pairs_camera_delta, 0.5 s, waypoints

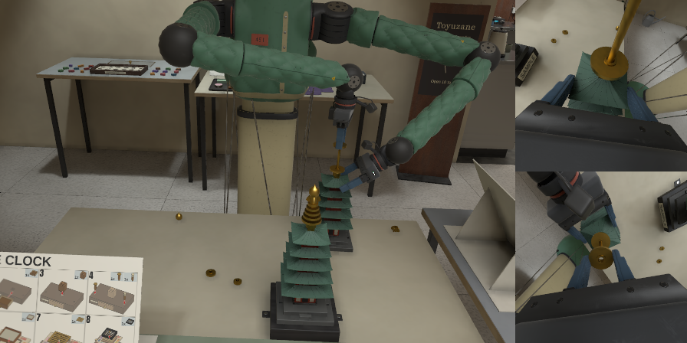R 266 -93 1373, -3 90 44, -33 41 -85, 40. L 283 33 1434, -83 49 29, 5 -44 90, 92. Base. Camera 889, 3 -90 -44

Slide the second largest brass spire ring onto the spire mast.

R: position x=+1 y=+11 z=+6 rotation rx=+0.0 ry=+0.0 rz=-0.1 grip=-8 | L: position x=+0 y=+0 z=+0 rotation rx=+0.2 ry=-0.1 rz=+0.0 grip=-5 | base forward=+0 left=+0 turn_left=+0.0
